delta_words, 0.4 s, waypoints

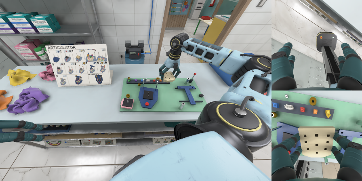R 215 426 490, 0 100 1, 99 -1 15, 72, tips 18 -44 131, 19 44 131, -19 44 131, -19 -44 131. L -344 299 52, 0 100 0, 84 0 55, 112, tips 19 66 131, 19 -66 131, -19 -66 131, -19 66 131. Base. Head -33 50. Camera 574, 0 76 64, 100 0 0

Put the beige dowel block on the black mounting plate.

R left 112 up 20 near 73 tipnear 1 cw 17 tipleft 1 close 15t500517499i500474497m500473497r500527497 L right 0 tipaway 0 B500500500
